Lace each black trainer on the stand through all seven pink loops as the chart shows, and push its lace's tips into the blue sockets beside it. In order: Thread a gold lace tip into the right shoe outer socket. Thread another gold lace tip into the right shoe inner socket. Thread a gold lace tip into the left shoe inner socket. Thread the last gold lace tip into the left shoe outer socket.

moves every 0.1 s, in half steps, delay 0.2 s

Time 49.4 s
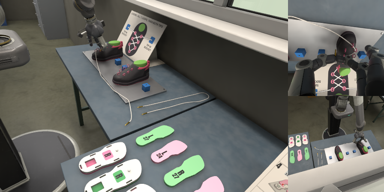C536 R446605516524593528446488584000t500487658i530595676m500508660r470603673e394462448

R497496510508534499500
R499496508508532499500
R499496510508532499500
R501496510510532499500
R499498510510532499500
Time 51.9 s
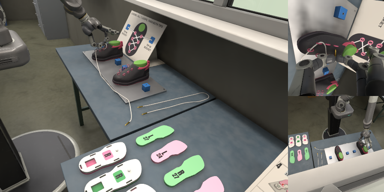C536 R447605532555581522557445561000t500487658i530597675m500508661r470605672e355472488

R500506506507492514500t500504498m500492496
R497508512507492512500t500505497i500499500m500491495
R497506512505494508500t500506497m500490494r500503498
R493506515t500505497i500498501m500491495
R491506513m500493496
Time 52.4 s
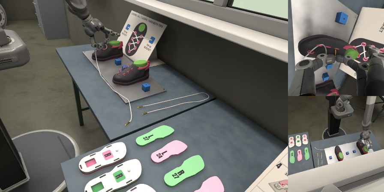C536 R448607534544585529558448562000t500487658i530596676m500508661r470605672e371468480

R493504511t500503498m500494497
R498502506i500501499r500504497
Ri500502499
hold
Rt500504498i500501500m500493496
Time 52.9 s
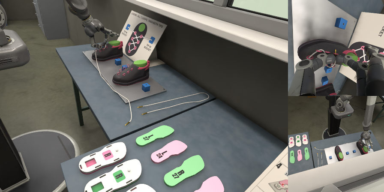C536 R446608537543585530558448563000t500487658i530595676m500508661r470604672e371469481

Rt500505497i500499500
R498500502t500502499i500499500m500496498r500503499
Rt500499500m500501500r500501500
R498498502t500498500i500501500m500502500
Rt500497500m500503500
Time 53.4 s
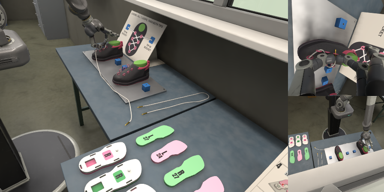C536 R446608537543585530558448563000t500486658i530595676m500508661r470604673e371469481

R496496502492502501500t500495500m500505500
R494492504478504500500t500494500i500509495m500510500r500507495
R493492509472514498500t500497500i500517490r500512492
R493496513470526496500i500520488m500505500r500510493e434540561
R493498513469532492500i500518488m500501500r500515488e437552569
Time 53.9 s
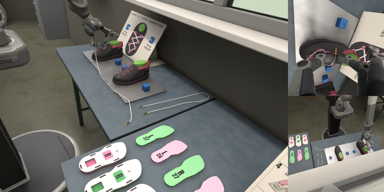C536 R445607537544588520560455566010t500481658i530600673m500515660r470604673e363471486

R493502513469538484500i500512491r500509493e437568577
R491506517468544476500i500507494r500511491e438590585
R493518519466540466500i500504496r500507494e444612590
R497530516465532460500e460624585
R503532508471522464500e473610566
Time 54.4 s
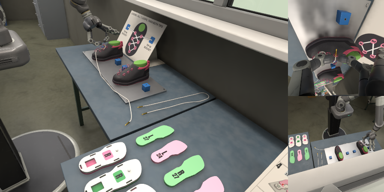C536 R443607540554581479576463553013t500481658i530623659m500517660r470621660e348491507

R508524497480512473500i500501499e479584544
R508514493489504485500e485548521
R506508494
R504502496
hold
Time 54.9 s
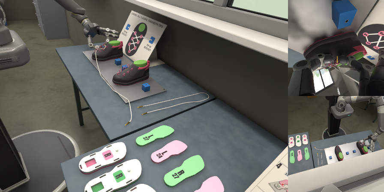C536 R444613541567560456574455550013t500481658i530624657m500517660r470624657e343510517

hold
R506500498t500504501m500495500
R508500499
R508500499m500495500
Rt500504500m500495500
R506502498m500495500
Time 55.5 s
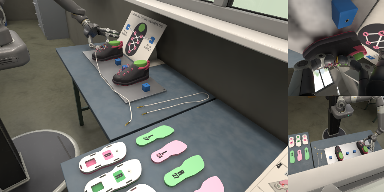C536 R445613541567560456574455550006t500484657i530624657m500513660r470624657e344510517

Rt500503500m500495500
R502504500t500503500
R498508504498500500500t500503501m500500501
R495512508496498504500t500500499i500500501m500498499
R491516513493494509500t500502498i500496503m500493496r500494505
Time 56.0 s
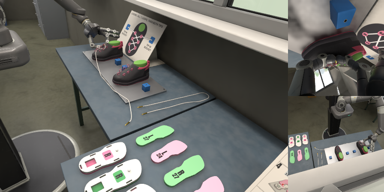C536 R445613541567560456574455550000t500488657i530624657m500508660r470624657e344511517

R487518515483484515500t500504496i500493506m500489493r500493506
R487522517476476524500i500493506r500492506
R489528515474472528500t500506497i500492506m500489494r500492506
R493528509476472528500i500492506r500492506
R494524504481478521500i500492506r500492505
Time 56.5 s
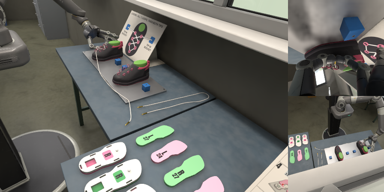C536 R442619545564563456570475566000t500488657i530618662m500507659r470617663e349512518

R498516504489486515500i500492505r500492505
R500508502495492508500i500492505r500492505
R500502500t500507496i500492505r500492505
Rt500506497i500492505m500491495r500492505
Rt500503498i500491504m500495497r500492504
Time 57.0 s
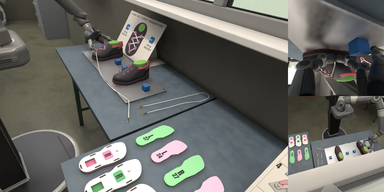C536 R441623546561567457561495579000t500488658i530606671m500507660r470605671e353512518

Ri500495503
Rt500502499i500499501m500497498r500499500
R500500500t500501500i500502499m500499500r500504498
R498500502t500499500i500503499m500501500
Rt500497500m500503500
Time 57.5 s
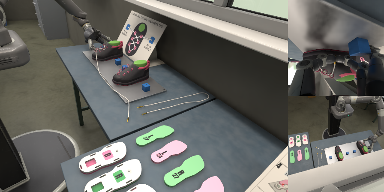C536 R441623546561567457562494579000t500487658i530601674m500507660r470597675e352512518

R500498502500504500500t500495500m500504500
R504494500500514502500t500493500i500506496m500509500r500506497
R508490493498524506500t500496500i500513491r500514491
R511486491496532506500i500514490r500516490
R513486491496532504500i500514489r500516489
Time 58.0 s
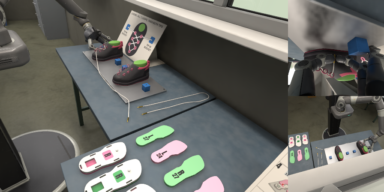C536 R441622546557567453567495574008t500482658i530606671m500513660r470603672e356513519

R511490491496524504500i500509492r500511491
R507494491496516502500i500507494r500507494
R505498492498510500500
hold
Rr500501499
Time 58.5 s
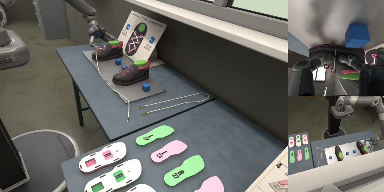C536 R443620544542568440582499557013t500481658i530623658m500517660r470623658e364518520

Rt500499501
hold
hold
R504500496t500504501m500495500
R504502496
Rt500501501m500495500
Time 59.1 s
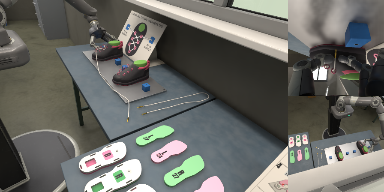C536 R443620544542567439583499556012t500482657i530625657m500516660r470625657e364519520

R506504496t500498500m500495500
Rt500498500m500495500
Rm500495500
Rt500502500i500498502m500497498r500498502
R504502498t500506498i500494505m500493495r500493506
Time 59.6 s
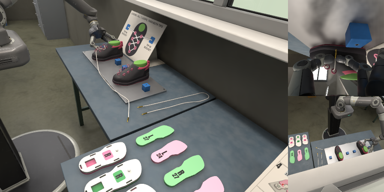C536 R443620544542567439583499556003t500482657i530625657m500508660r470625657e364519520

R502500500t500508497i500493506m500491493
R500496504502500502500t500508497i500493506m500491495r500492506
R496490506508498505500t500508497i500492506m500490495r500492506
R493488511517496509500t500506498i500492506m500494498r500492506
R491488511531494518500i500492506m500495498r500492505
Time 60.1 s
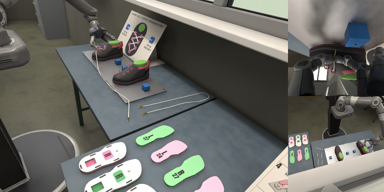C536 R443619544541570441583499556000t500484658i530616664m500506658r470615664e365517520

R491490509544492525500t500504498i500492505m500497499r500492505
R492488507552492526500t500505497m500495497r500492505
R490490507554492528500t500506496i500497501m500494496r500492505
R490492507556490530500i500496502m500492496r500492504
R490492507556490528500t500507495i500494503m500491495e566422409
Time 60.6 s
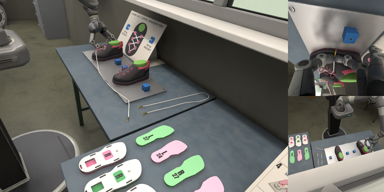C536 R440617548526594477579493561000t500485658i530605672m500506658r470603672e373491504

R491488509554490524500t500508495i500493504m500490495r500496502e558440418
R489488513552492522500r500496502e559458424
R484486523546494521500t500510494i500496502m500489494e565472429
R476480536539496519500e566484435
R467476548533498520500
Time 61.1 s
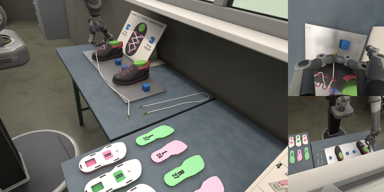C536 R436615553504597524576481562000t500485658i530598675m500505658r470596676e389476483

R462474555529500518500
R460472561527500518500
R460472561527498518500
R460472559527498516500
R462470559527500516500
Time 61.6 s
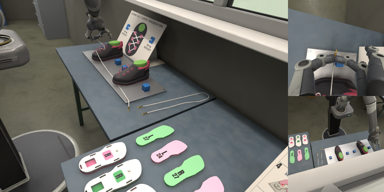C536 R426607568489586550579477557000t500485658i530597676m500506658r470595677e402477473

R460472559527500518500
R462474559525498516500i500498500m500490495
R471478544517496507500
R480486524506496494500
R490496501493494480500m500491496
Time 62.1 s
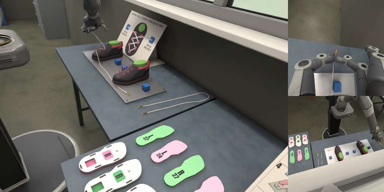C536 R416600583479572566581475553000t500485658i530595676m500506658r470595677e413482467

R503506482480492469500t500507495i500499501m500495498r500499500e422462536
R508508475473492466500e409464541
R512508473472492468500t500508494m500493497e407470543
R512508471472492468500t500509494i500501500m500492496r500501500e411478542
R512508471472490468500t500510493i500501500m500490495e415486540
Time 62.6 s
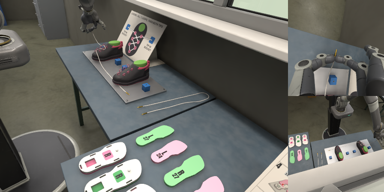C536 R416601579495586551569466564000t500485658i530594677m500506659r470594677e395474476

R514510469468490466500e417496542
R516512467461490465500t500511493m500489495e421504544
R516512467459488463500e425512545
R517514463457486461500e423520552
R517516461453486459500e422530558
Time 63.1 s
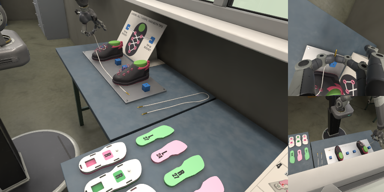C536 R421604570519595524551470581000t500485659i530595677m500506659r470595677e375474486

R524518466451488461500e430542563
R532518474453488463500e441556566
R545522487460490471500
R554524504468492478500
R555526512477496484500
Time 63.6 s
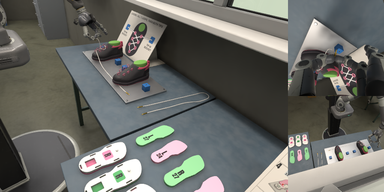C536 R429609561548587490533493594000t500485659i530595677m500506659r470595677e360485502

R547526513485498489500
R531518508492498495500
R516510501t500509493m500492497r500499500
R506506498500498498500t500506495m500496499
R502502500
